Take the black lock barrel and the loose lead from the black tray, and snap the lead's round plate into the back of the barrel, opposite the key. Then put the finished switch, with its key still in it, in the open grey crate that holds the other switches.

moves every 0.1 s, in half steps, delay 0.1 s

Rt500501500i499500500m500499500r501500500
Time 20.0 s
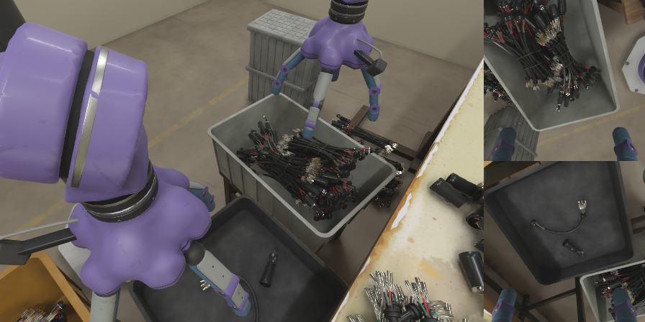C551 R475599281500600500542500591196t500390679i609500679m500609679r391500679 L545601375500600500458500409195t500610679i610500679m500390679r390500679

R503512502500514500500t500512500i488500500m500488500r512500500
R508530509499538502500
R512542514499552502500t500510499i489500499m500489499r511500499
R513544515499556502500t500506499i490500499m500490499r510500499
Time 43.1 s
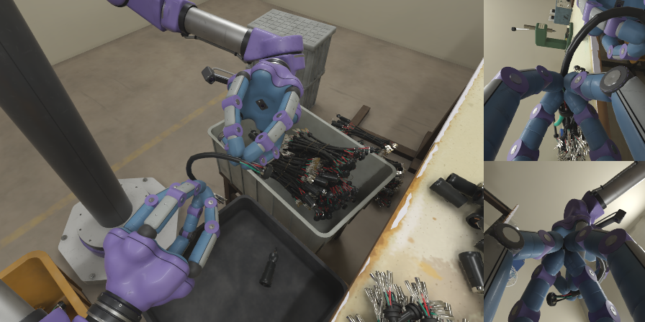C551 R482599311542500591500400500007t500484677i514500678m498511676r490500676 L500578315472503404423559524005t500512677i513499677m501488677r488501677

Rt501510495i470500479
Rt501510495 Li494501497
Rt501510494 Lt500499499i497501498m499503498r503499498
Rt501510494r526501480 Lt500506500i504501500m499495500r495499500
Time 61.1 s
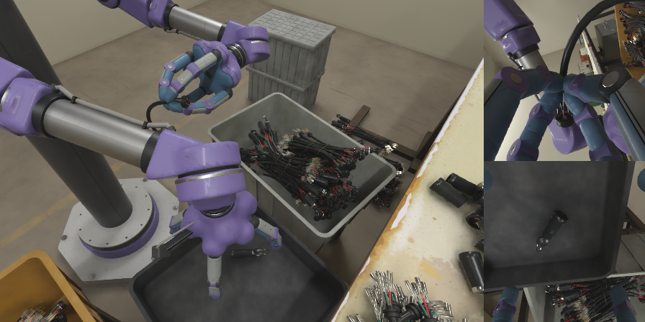C551 R491642311503599511515488598178t500402679i599500679m500599679r401500679 L465589358440500420465590526003t500510676i512499676m502487678r488500676

R506508502501516498500t500505500i489500500m500489500r511500500 Lt507481488
R504508501501516498500t500505500i489500500m500489500r511500500 Lt507481488
R503508502501516498500t500505500i489500500m500489500r511500500 Lt507481487
R505508504502518501500t500507500i489500500m500489500r511500500 Lt507481487
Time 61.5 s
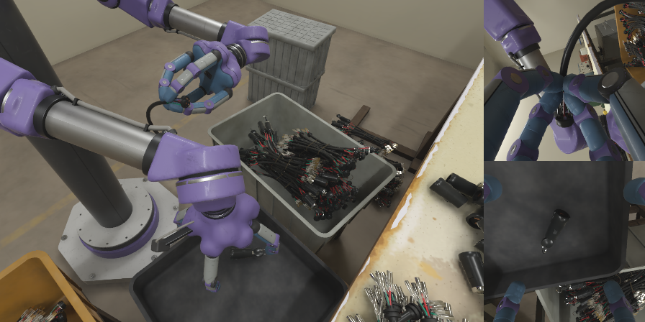C551 R493643312505599512527487595159t500409679i586500679m500586679r414500679 L465589358440500420465590526003t500509676i512499676m502487678r488500676

R505510504502518501500t500508500i489500500m500489500r511500500 Lt507481487
R506508502501516498500t500508500i489500500m500488500r512500500 Lt507481488
R505508504501516498500t500508500i489500500m500488500r512500500 Lt507481488
R506508502501516498500t500509500i488500500m500488500r512500500 Lt507481487
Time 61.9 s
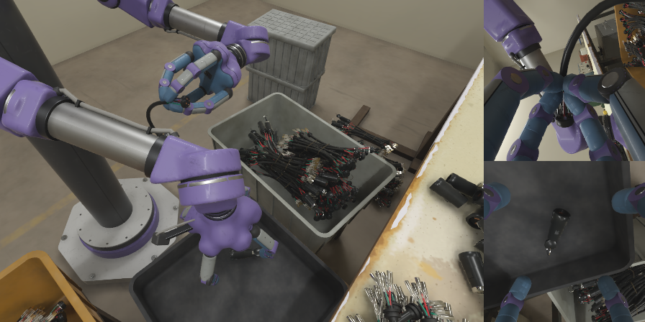C551 R494645312507599512540486591135t500418679i573500679m500572679r428500679 L465589358440500420465590526003t500509677i512499677m502487678r488500676

R506508502500516500500t500509500i488500500m500488500r512500500 Lt507482487
R504508501500518500500t500509500i488500500m500488500r512500500 Lt507482487
R505508504501518498500t500510500i488500500m500488500r512500500 Lt507482487
R505508504501516498500t500511500i488500500m500488500r512500500 Lt507482488
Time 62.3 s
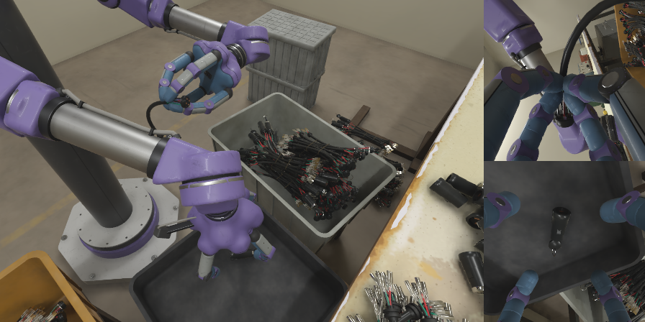C551 R495647313509599512551486585109t500430679i559500679m500558679r442500679 L465589358440500420465590526003t500509676i512499676m502487678r488500676

R505508504501516498500t500512500i487500500m500487500r513500500 Lt507482488
R506508502501516498500t500513500i487500500m500487500r513500500 Lt507482488
R503508502500516500500t500513500i487500500m500487500r513500500 Lt507482488
R502504501500510500500t500513500i489500500m500493500r511500500 Lt507482488
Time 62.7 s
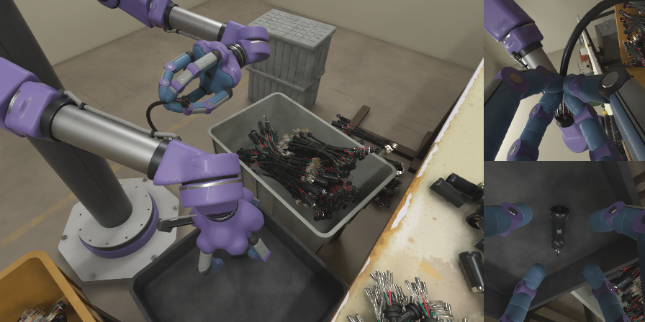C551 R496649313511599511561485578077t500446679i543500679m500543679r457500679 L465589358440500420465590526003t500509676i512499676m502487678r488500676

R502502501t500513500i494500500m500494500r506500500 Lt507482488
Rt500514500i496500500m500496500r504500500 Lt507482488
Rt500507497i489500496m500489496r510500496 Lt507482488
R500502500t500505499i498500499m500498499r501500499 Lt507482488
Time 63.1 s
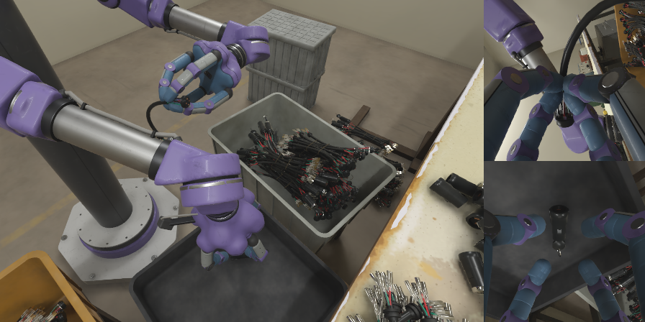C551 R496649314511599511562485577054t500462679i535500679m500535679r465500679 L465589358440500420465590526003t500509676i512499676m502487678r488500676

R502522501494500498500t500502500r499500500 L500500500502498501500t507482488
R506544502491500495500 L499500502502496504500t507482488
R508552503489500494500m500502501 L499500502503496505500t507482488
R509548502489500494500 L499498502503496505500t507482488m483541463
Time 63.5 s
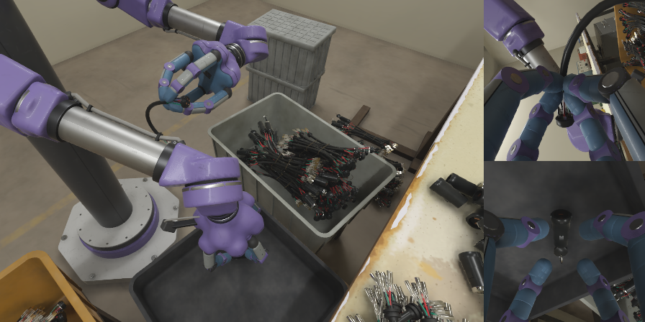C551 R497657314513599506562487578052t500464679i535500678m500535678r465500678 L465589359442500418462589527003t500509676i512499676m502487678r488500676

R508540503494500495500 L499498502503496505500t507482488
R506534502495500496500 L498500503503496505500t507482488
R504526501497502498500 L499500502503496505500t507482488
R504520501498502496500 L499498502503496505500t507482488i466511472
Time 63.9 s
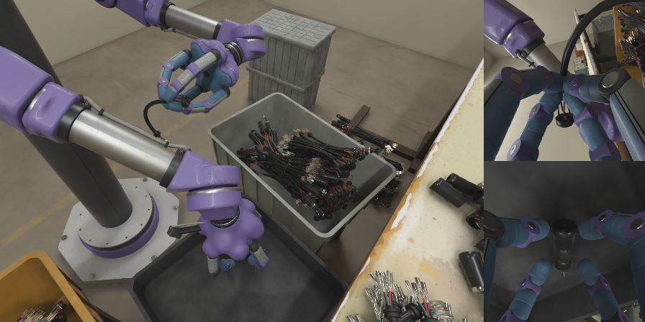C551 R499664314515599502562489578053t500464679i535500678m500536679r465500678 L465588359445500417458586528003t500510676i512499676m502487678r488500676

R503510500 Lt507482488
R500504500 Lt507482488
Lt507482488
Lt507482488
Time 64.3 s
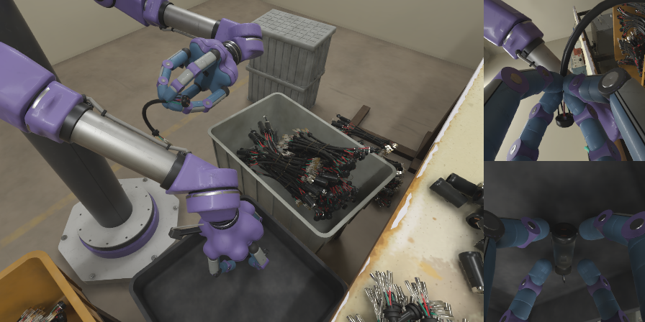C551 R499666314517599502562488578053t500464679i535500678m500536679r465500678 L465588359445500416457586528003t500509676i512499676m502487678r488500676

Rt500505500i497500500m500496500r504500500 Lt507482488
Lt507482488
Rt500505500i496500500m500495500r504500500 Lt507482488
Rt500505500i496500500m500495500r504500500 Lt507482488
Rt500499500i501499500m500495500r504500500 Lt507482488
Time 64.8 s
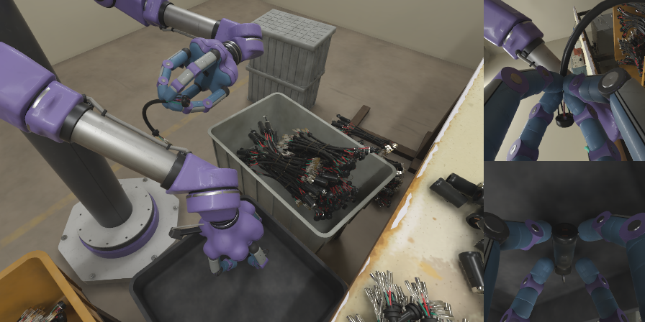C551 R499666314517599502562488578044t500469679i533501679m500532679r469500679 L465588359445500416457586528003t500509676i512499676m502487678r488500676

Rt500499500i502499500m500495500r504500500 Lt507482488
Rm500495500r505500500 Lt507482488
Rm500498500r505500500 Lt507482489
Rt500504498i496499498m500496498r503500498 Lt507483489
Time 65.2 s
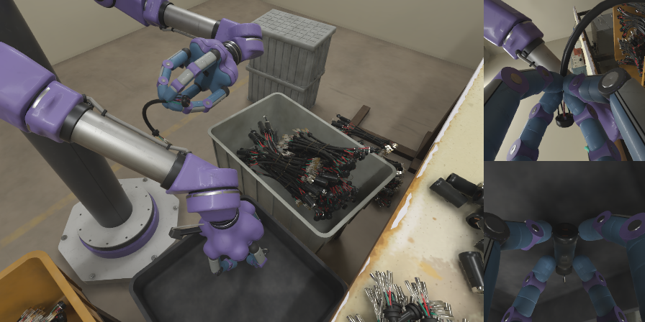C551 R499666314517599502562488578040t500468679i534500679m501527679r473500679 L465588359445500416457586528003t500509676i512499677m502487678r488500676

Rt500507497i491500497m499492496r507500496 Lt507483488
Rt500507497i490500496 Lt507483488
Ri492499497r507501497 Lt507483488
Lt507483489
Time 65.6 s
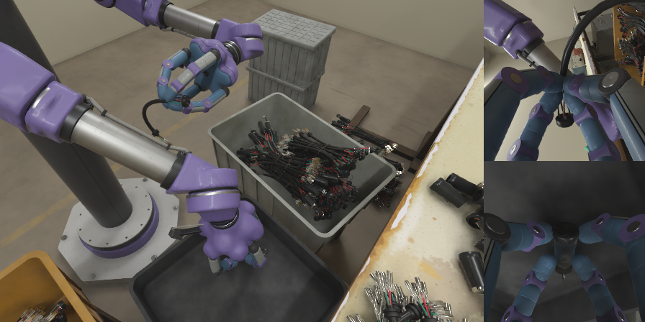C551 R499666314517599502562488578035t500471678i531502677m501525678r475499678 L465588359445500416457586528003t500510676i512499676m502487678r488500676

Ri495497498r506502497 Lt507483489
Rm499493496 Lt507483489
Lt507483489
R494500495499500502500i494496498m498493497r505503498 Lt507483489
R489500489499500504500 Lt507483489
R482502484499500507500 Lt507483489
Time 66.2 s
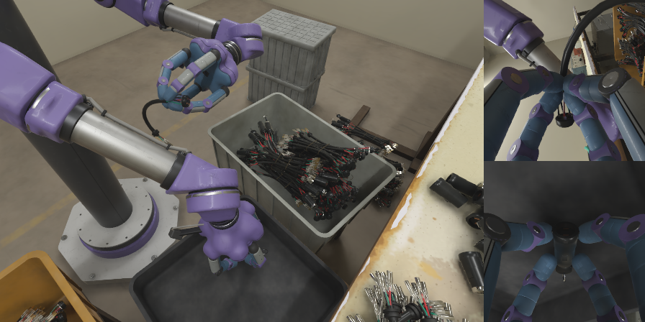C551 R498666313516599501562489578035t500471678i531501678m502525678r475499677 L465588359445500416457586528003t500510676i512499676m502487678r488500676

R478502480498500509500 Lt507483489r531483475
R473504479498500509500 Lt507483489
R473504479500500510500 Lt507483489
R473506479499500512500m496494497r505504498 Lt507483489
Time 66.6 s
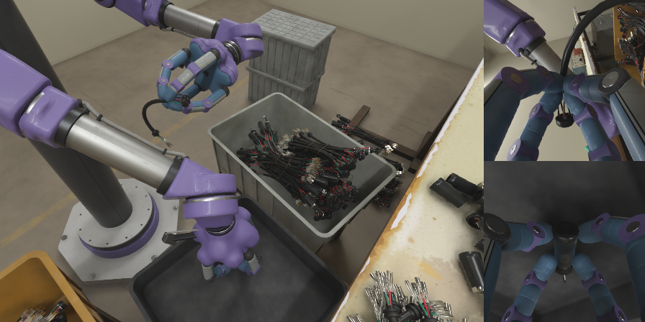C551 R494666309511599500563493578035t500471678i531501678m502525678r475499677 L465588359445500416457586528003t500510676i512499677m502487678r489500676

R472506478499500512500 Lt507483489
R474506482498500509500 Lt507483489
R476508486498500509500 Lt507483489
R482508494 Lt507483489i466510472
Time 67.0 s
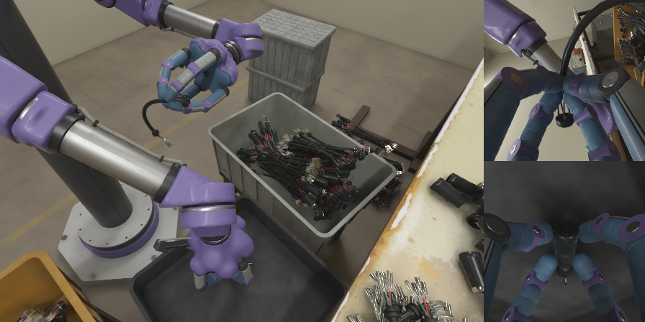C551 R490666305505600499563497578035t500471678i531501678m502525677r475499677 L465588359445500416457586528003t500510676i512499677m502487678r489500676

Ri493495497r504504499 Lt507483489
Lt507483489
Lt507483489
Rt500504498i495496498m496496499r503504499 Lt507483489
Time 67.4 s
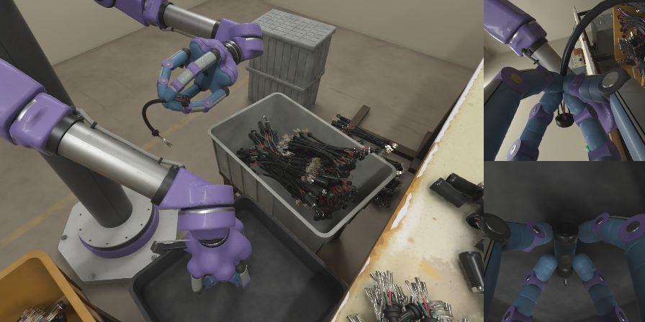C551 R489666304504600499563498578035t500471678i531501678m502525677r475499677 L465588359445500416457586528003t500510676i512499676m502487678r489500676

R494506501t500502499i498499499m498498499r501501499 Lt507483489
R497506500t500499500i501500500m500501500r499500500 Lt507483489
Rt500497500i503500500m500503500r497500500 Lt507483489
Rt500496500i504500500m499504500r496501500 Lt507483489
Lt507483489
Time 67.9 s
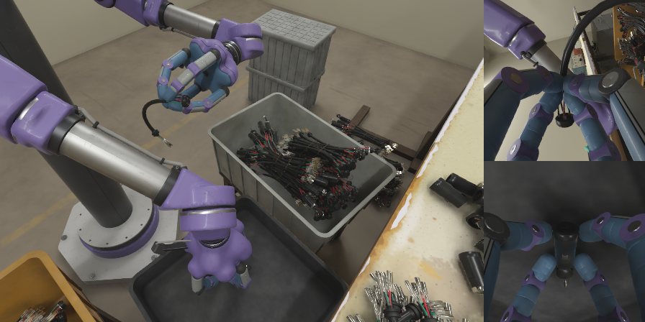C551 R489666304503600499563499578040t500468678i533502678m503527677r473498677 L465588359445500416457586528003t500510676i512499676m502487678r489500676

Ri501500500m499502500 Lt507483489
Ri498500500 Lt507483489
Lt507483489
Lt507483489
Lt507483489
Lt507483490
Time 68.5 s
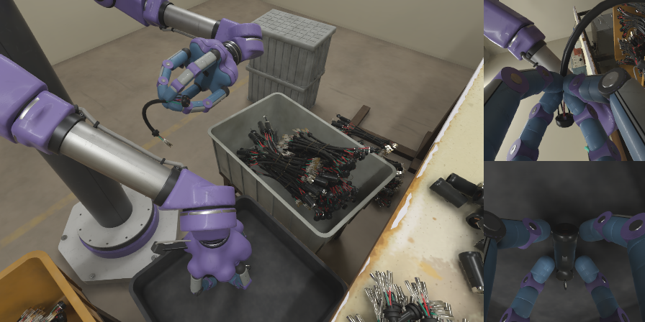C551 R488666304503600499563499578044t500466678i533501678m502530677r471499677 L465588359445500416457586528003t500510676i512499676m502487678r489500676

Lt507483490
Lt507483489
Rt500503501i498499501m498501502r499501502 Lt507484489r531484475
R500502500t500504501i497499501m498499502r501501502 Lt507484489
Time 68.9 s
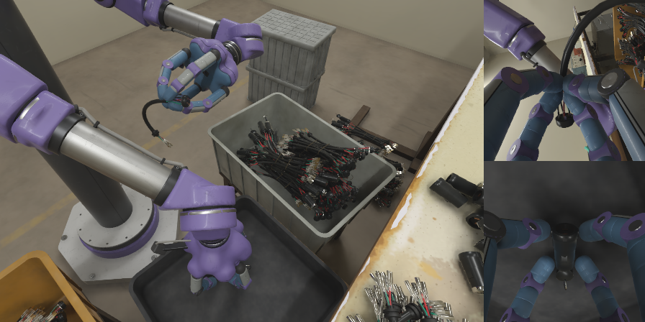C551 R488666304503600499563499578044t500467679i533501678m501530677r470499677 L465588359445500416457586528003t500509677i512499677m502487678r489500676

Rt500505500i496499500 Lt507484489
Rt500501499i498499499m499496500r499500500 Lt507484490
R500502500t500503498i496499498m500497498r503500498 Lt507484490
Rt500506497i492499496m500492496r508500496 Lt507484490
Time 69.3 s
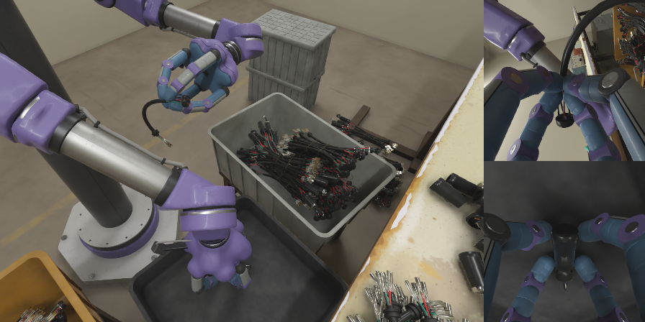C551 R488667304503600499563499578041t500469679i531501679m500529679r470499679 L465588359445500416457586528003t500509676i512499677m502487678r489500676

Rt500507497i491499496r510501496 Lt507484490
Ri492499497m499493497 Lt507484490
Rt500505498r507502497 Lt507484490i466510473
Ri493498498m497493497 Lt507484490
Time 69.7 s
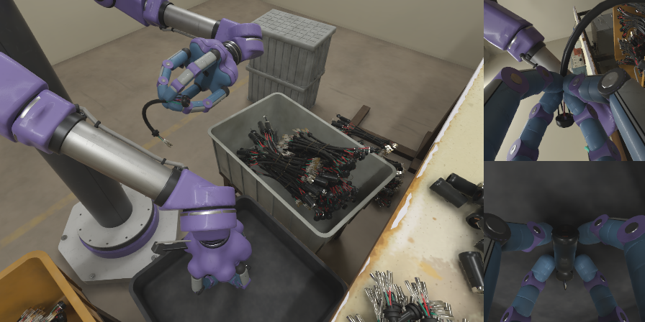C551 R488667304503600499563499578037t500471678i529502678m502528678r473499677 L465588359445500416457586528003t500509677i512499677m502487678r489500676

Lt507484490
Rt500505498i492497497m497492496r507503497 Lt507484490
Rt500510495i485497493m497485492r514503493 Lt507484490
R500498500t500514493i480497489m497479489r520503489 Lt507484490
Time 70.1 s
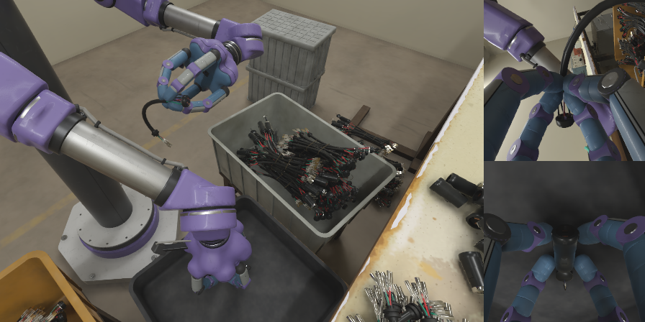C551 R488667304503600499563499578036t500471678i528502678m502527677r473499677 L465588359445500416457586528003t500509677i512499677m502487678r489500676

R501488498503500500500t500514493i480497490 Lt507484490
R500474500506500499500i484495491m495482491r518506491 Lt507484490
R498462496506502499500i486494493m492485492r516509492 Lt507484490
R498444496508504499500i486493493r516510492 Lt507484490
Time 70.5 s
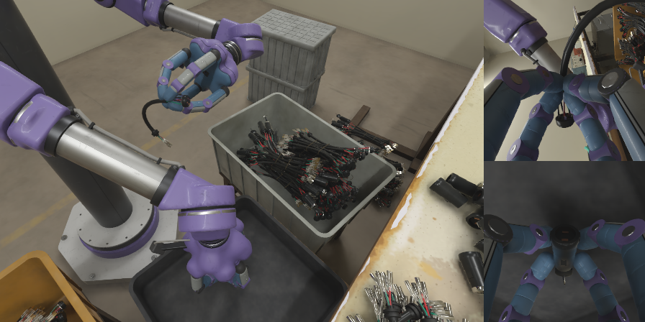C551 R488662304503600502563496577029t500475676i523504675m504523675r477495675 L465588359445500416457586528003t500509677i512499677m502487678r489500676

R499430494512504497500i487492493m491485492 Lt507484490
R499428494512502497500 Lt507484490
R501432496511502499500i487491493m490484492r516512491 Lt507484490
R501454498508502499500 Lt507484490
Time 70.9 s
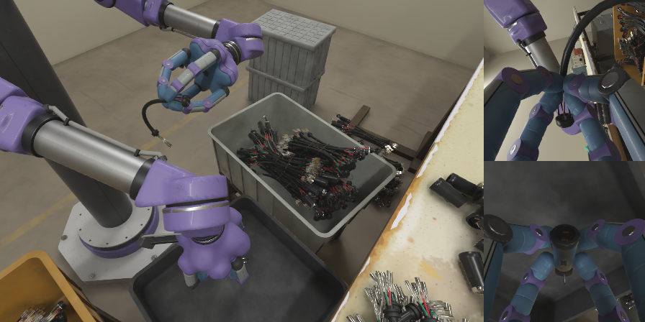C551 R488647303506599510565489575029t500475676i524503675m504523675r477495675 L465588359445500416457586528003t500509677i512499677m502487678r489500676

Lt507484490
Ri487490493m489484491r517513491 Lt507484490
R501500498 Lt507484490
R501496498i487489493m488484491r517514491 Lt507484490
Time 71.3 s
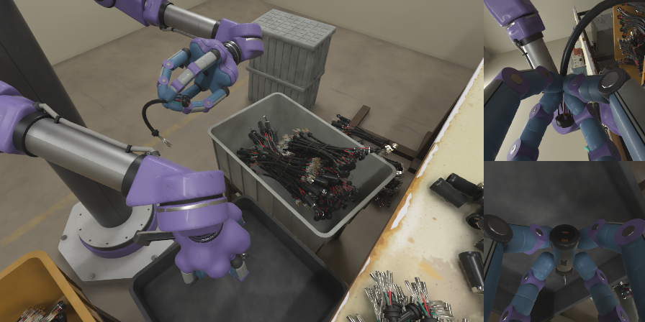C551 R488645303506599512565487575029t500475676i524503675m504523676r477496676 L465588359445500416457586528003t500509677i512499677m502487678r488500676

R502476494514504498500 Lt507484490
R504448488531508496500 Lt507484490
R506426482541508494500i487488494m486483491r517515491 Lt507484490i467509473
R508416483546508493500 Lt506484490
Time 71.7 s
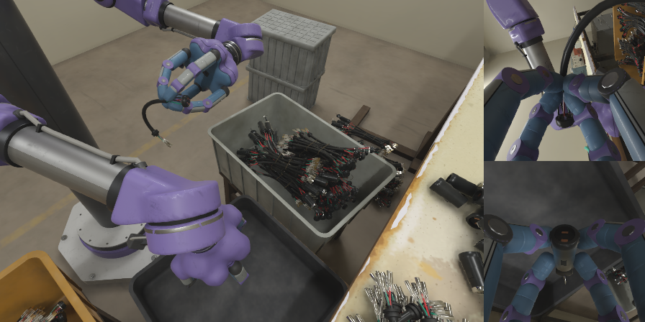C551 R489635302510595529568473568029t500475676i524503675m504523676r476496676 L465588359445500416457586528003t500509677i512499677m502487678r488500676

R508414483549510493500i488487494m486484491r517516491 L505498491t506484490
R508414481551510494500 L513496477t506484490
R508418481551510494500i488486493m485484490 L522492462t506484490
R509416482552510492500 L528488451t506484490
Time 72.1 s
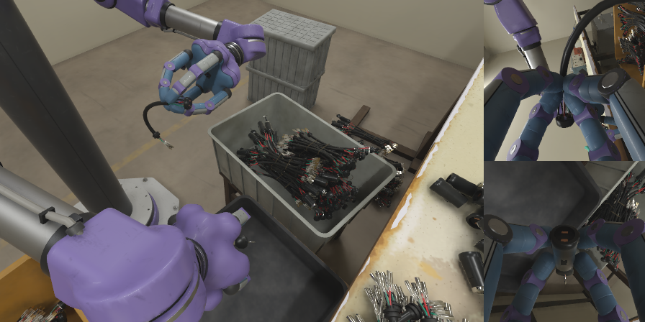C551 R491616299518579558570449549029t500475676i524503676m504523676r476496676 L467587354445500416457586528003t500509677i512499677m502487678r488500676

R509422489552510492500 L532486443t506484490
R508428493552510492500 L534486440t506484490
R510436500552510492500 L534486440t506484490
R509444505549510493500 L533486439t506484490
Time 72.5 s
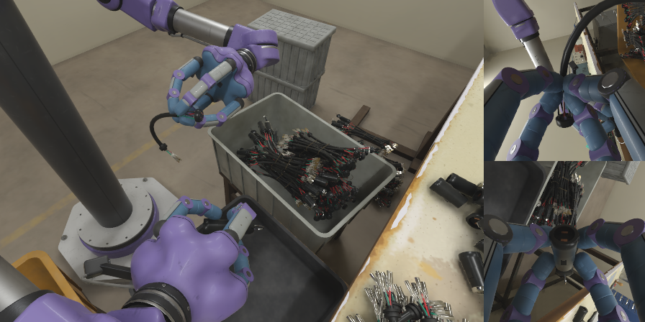C551 R493600298527552581570432521029t500475676i524502676m504523675r476496676 L474584342445500417457586528003t500509677i512499677m502487678r488500676

R510450510549510493500 L530488439t506484490
R511454511550510491500 L523490439t506484490
R515454520549510493500 L513494444t506484490
R515452530546510493500 L504496452t506484490
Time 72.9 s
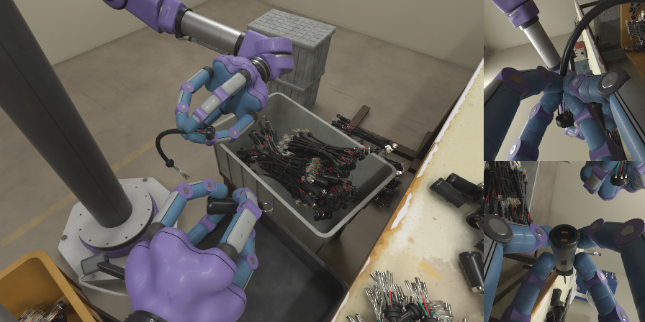C551 R496588302535519592566426490029t500475676i524502676m504523675r476496676 L479582329445499417457586528003t500509677i512499677m502487678r488500676

R513460538535506494500 L500498462t506484490
R511474541524504496500 L496500469t506484490
R509484530512502497500 L499500482t506484490
Lt506484490
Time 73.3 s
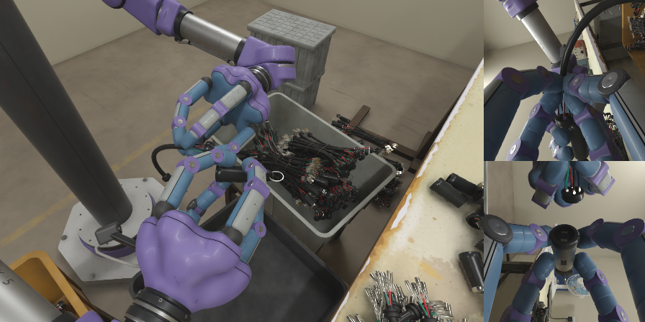C551 R499581309539501592564428474029t500475676i524502676m504523675r476496676 L479582322445500416457586528003t500509677i512499677m502487678r488500676

L498500499t506484490
Lt506484490
Lt506484490
R500500503497502500500 L500500497503498500500t506484490
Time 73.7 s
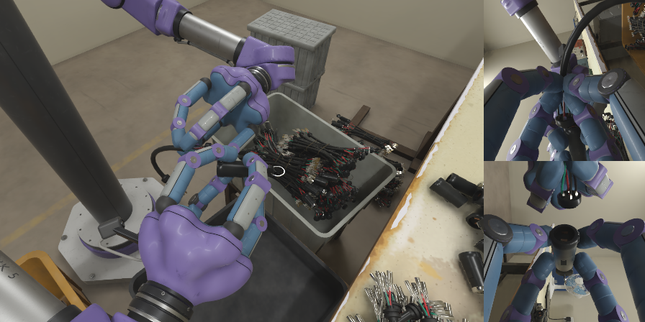C551 R499581310539500592563427473029t500475676i524502676m504523675r476496676 L479582322445500416457586528003t500509677i512499677m502487678r488500676

R499498507493504499500 L499500492508496499500t506484490
R500496510490506500500 L499498489510494500500t506484490
R500496510488506499500 L499498489510494500500t506484490
R500496510488506499500 L497500490510494500500t506484490
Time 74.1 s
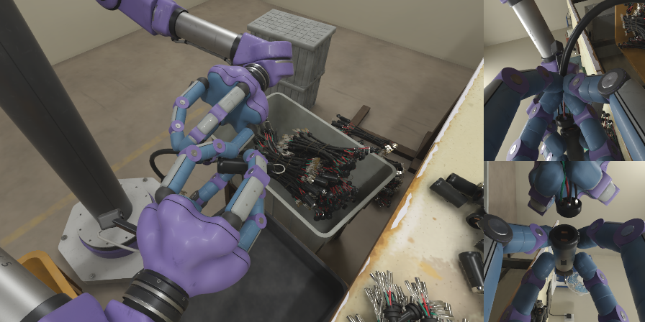C551 R499580311542507590562425476029t500475676i524502676m504523675r476496676 L479582320448506415456584532003t500509677i512499677m502487678r488500676

R501496508490504500500 L497500490510494500500t506484490
R501498506494504501500 L498498493507496501500t506484490
R500498503498502499500 Lt506484490
Rt501511494m484484491r517516490 Lt506484490
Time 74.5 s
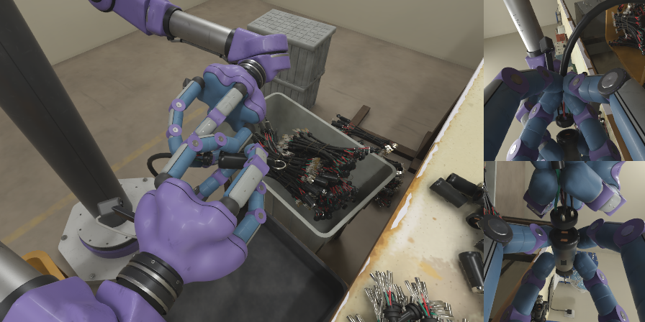C551 R499580313545511589562424478029t500475676i524502676m504523675r476496676 L479582318451510414455582535003t500509677i512499677m502487678r488500676

L500502500t506484490
Lt506484490
R498500499 Lt506484490
Lt506484490
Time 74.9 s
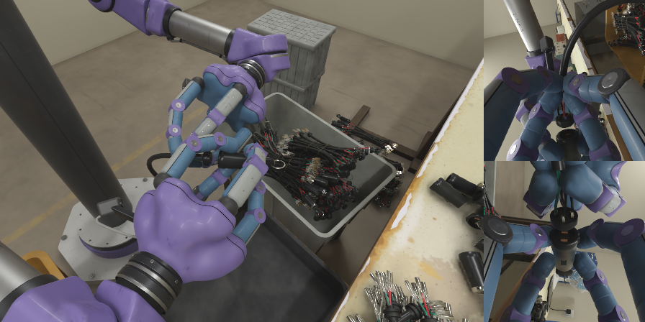C551 R499580313545511589561424478029t500475676i524502676m504523676r476496676 L479582318451510414455582535003t500509677i512499677m502487678r488500676

L503500500t506484490
R497500500 L503500500502500501500t506484490
L503498500t506484490
R494500501 L503498500t506484490
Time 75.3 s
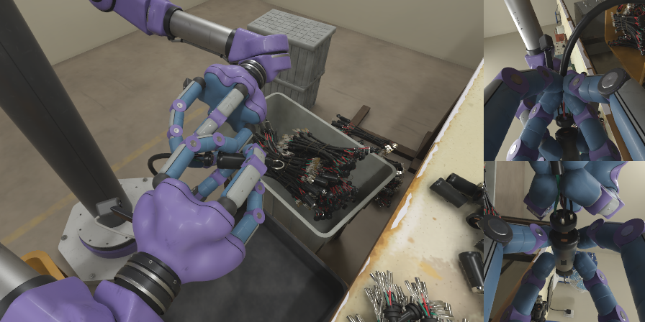C551 R499580312545511589561424478029t500475676i524502676m504523676r476496676 L479582318451510414454581536003t500509677i512499677m502487678r488500676

R494500501 L506500499t506484490
R494500501 L506500499t506484490
Lt506484490
R497500500 L503500500t506484490
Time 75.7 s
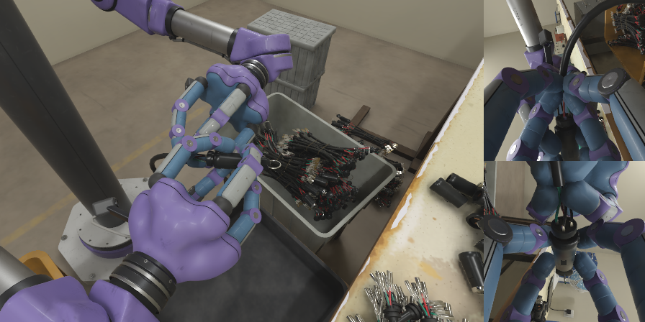C551 R498580313545511589561424478029t500475676i524502676m504523676r476496676 L480582318451510414454581536003t500509677i512499677m502487678r488500676

R494500501 L506500499t506484490
R494500501 L506500499t506484490
R494500501 L506500499t506484490i467508473
R492502501 L508500499t506484490
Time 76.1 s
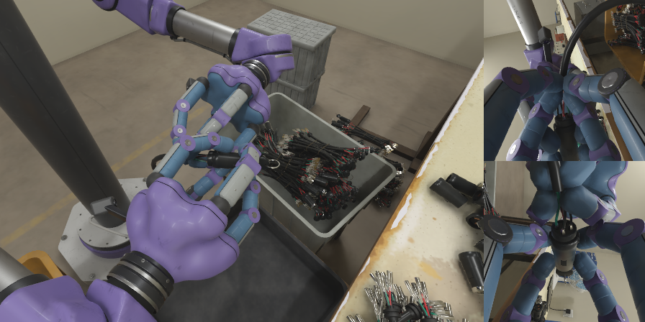C551 R497580313545511589561424478030t500475676i523503676m504524676r476497676 L480582318451510414454581536003t500510677i512499677m503487678r489500676

R490502503 L510498500t506484490
R489504501 L511498499t506484490
Lt506484490
R492504501i486497492m497483491r518502491 L510498500t500476483i466500473m497537471r532500474
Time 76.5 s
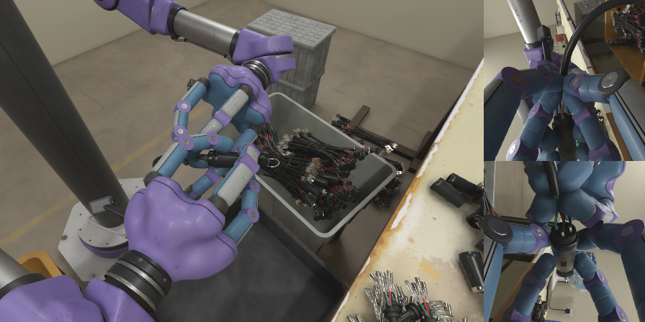C551 R497580313545510589561424478030t500475676i522504675m503525676r475498676 L481582318450510414455582536003t500510677i513500677m503487678r489500676

R493502502 L509496502
R497502500 L504498501
R501502498t500510495i487493493m494484491r516505491 L499500502m495535472
R507500498t500505498i493497497m498491496r508503496 L495500503t500477483
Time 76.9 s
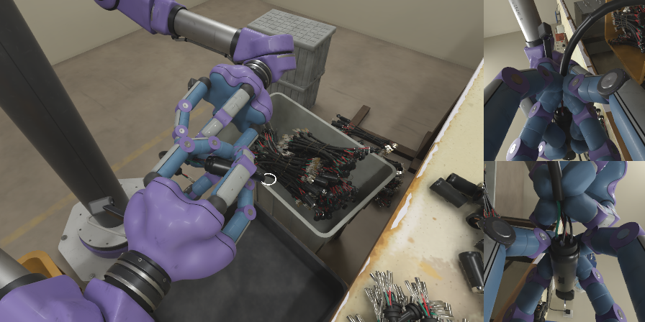C551 R497580313545510589561424478009t500484672i512500670m500512670r490499669 L481582318451510414454581536000t500509676i512500677m504490676r490500676

R507498498 L495500503
R507500498t500503500r504501499 L493502502
Ri497501499m500496499r503501499
Rt500498502i502501502m500502502r497501502
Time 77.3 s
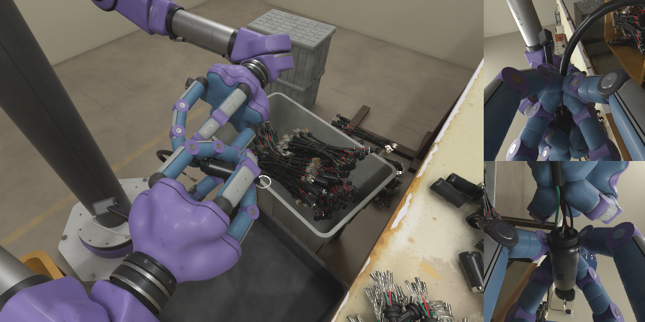C551 R498580313545511589561424478007t500485673i512499670m500511671r490499670 L480582318451510414454581536000t500509676i512500677m504490676r490500676

Rt500496503i505501504m500505504r494501504
Rm500504503r495501504
Rt500499501r498501502
Rt500501500i500500501m500499500
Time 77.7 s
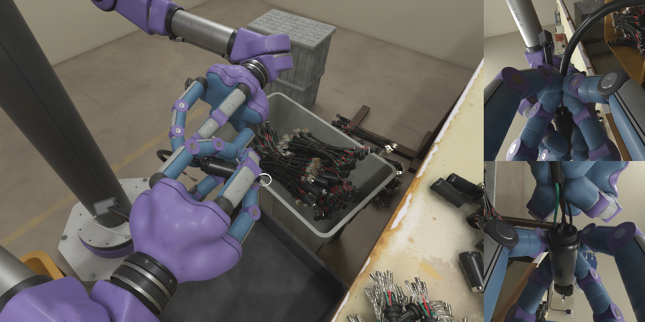C551 R498580313545511589561424478015t500481675i516500674m500515674r485500674 L480582318451510414454581536000t500509676i512500677m504490676r490500676

Rt500503499i497500499m500497498r504500498
Rt500504499i495500498m500495498r505500498
Rt500505498i494500497m500494497r507500497
Rt500501500i499500500m500499500r501500500
